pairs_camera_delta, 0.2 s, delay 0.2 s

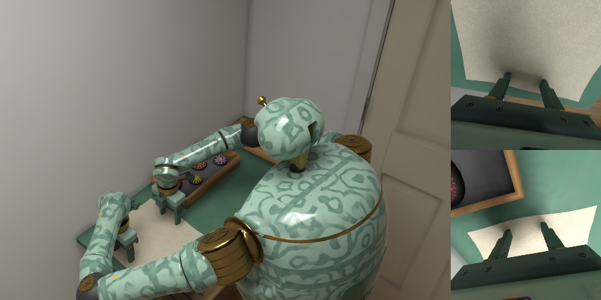R -184 221 1514, -2 78 63, 77 42 -49, 60. L -314 316 1394, -2 77 64, 77 42 -49, 60. Base. Camera 1944, 1 -77 -63

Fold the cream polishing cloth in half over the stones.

R: position x=+0 y=+3 z=+2 rotation rx=+0.0 ry=+0.0 rz=-0.1 grip=-8 | L: position x=+0 y=+3 z=+2 rotation rx=-0.1 ry=+0.1 rz=-0.1 grip=-10 | base forward=+0 left=+0 turn_left=+0.0
